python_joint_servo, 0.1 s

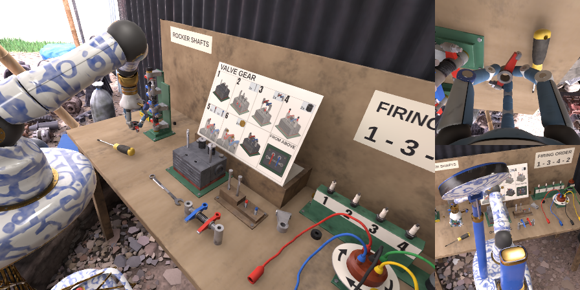R joints 7 63 60 95 -62 61 -88, 484 266 91, 0 0 -100, -95 31 0, 21, tips 0 -22 146, 14 8 145, -15 10 145. Torso joints 588. Base. Camera 85 -620 609, 61 58 -54, 72 -69 7
arm.servo_j([0.120, 1.102, 1.049, 1.663, -1.088, 1.060, -1.537])
arm.gripper.move(0.021)
arm.move_thumb(0.000, -0.022, 0.146)
arm.move_index(0.014, 0.008, 0.145)
arm.move_middle(-0.015, 0.010, 0.145)
torso.move(0.588)
base.move(0.000, 0.000, 0.000)

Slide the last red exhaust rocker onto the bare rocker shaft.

arm.servo_j([0.111, 1.002, 1.037, 1.642, -0.966, 1.082, -1.198])
arm.gripper.move(0.006)
arm.move_thumb(0.000, -0.008, 0.140)
arm.move_index(0.008, 0.000, 0.141)
arm.move_middle(-0.007, -0.002, 0.139)
